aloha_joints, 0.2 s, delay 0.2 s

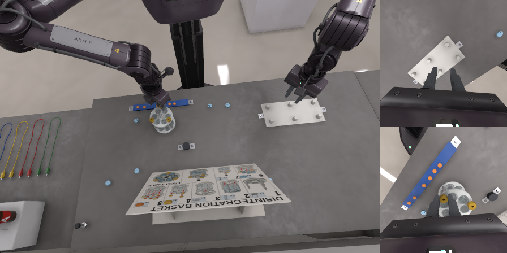R joints 99 43 -126 127 -62 -13 -142, 327 -166 101, 0 0 -100, 75 66 0, 19. L joints 112 67 -128 111 -71 2 -99, 421 337 156, 0 0 -100, -77 -64 0, 30. Torso joints 817. Base. Camera 746 -42 790, -40 -2 -92, 14 99 -9
[1.956, 1.169, -2.233, 1.933, -1.231, 0.028, -1.733, 0.27, 1.721, 0.749, -2.197, 2.219, -1.077, -0.218, -2.487, 0.17, 0.817, 0.000, 0.000, 0.000]

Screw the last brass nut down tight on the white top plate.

[1.962, 1.171, -2.231, 1.936, -1.238, 0.031, -1.732, 0.27, 1.662, 0.783, -2.117, 2.215, -1.139, -0.229, -1.621, 0.12, 0.814, 0.000, 0.000, 0.000]
